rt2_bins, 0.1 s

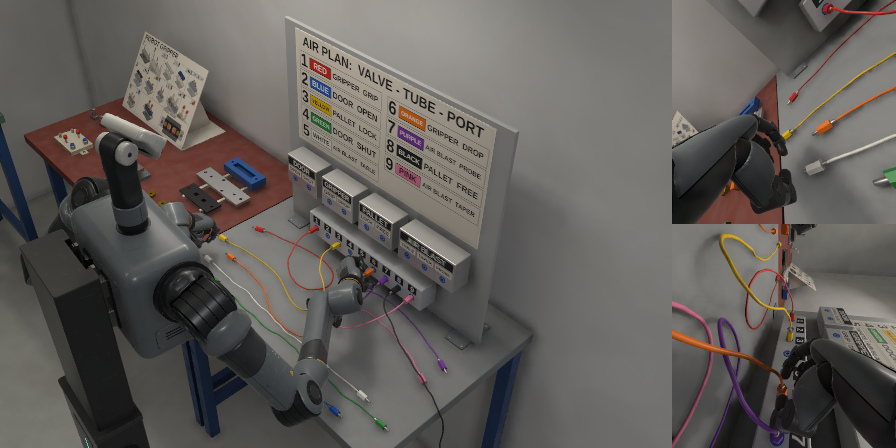R 635 -38 87, 84 6 -53, 5 98 19, 11, tips 18 26 108, 26 65 109, 6 44 75, -13 40 66. L 366 386 49, -2 19 -98, -94 -34 -5, 9, tips 17 -29 108, 25 -64 109, 6 -44 75, -13 -40 67. Base. Camera -334 -1164 1485, 47 61 -63, 79 -61 0

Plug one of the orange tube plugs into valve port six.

0 128 128 128 128 127 128 227 128 128 128 128 127 128 128 128 128 128 128 128 128 128 128 128 128 128 230 128 129 128 128 127 128 128 128 128 128 128 128 128 128 128
